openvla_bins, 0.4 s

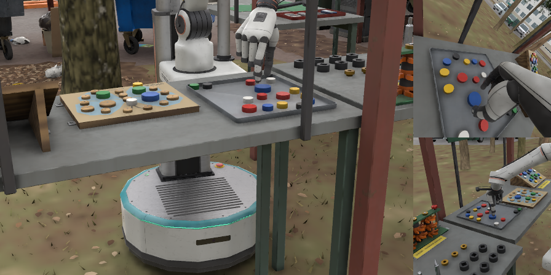R 170 -194 1717, 1 94 35, -43 32 -85, 35, tips 21 27 177, 21 106 178, 9 61 105, -14 57 94, -31 55 84. Camera 483, -1 -94 -35

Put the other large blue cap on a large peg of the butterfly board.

129 132 130 128 128 128 66 128 128 128 128 128 128 128 128 128 128 128 128 128 128 128
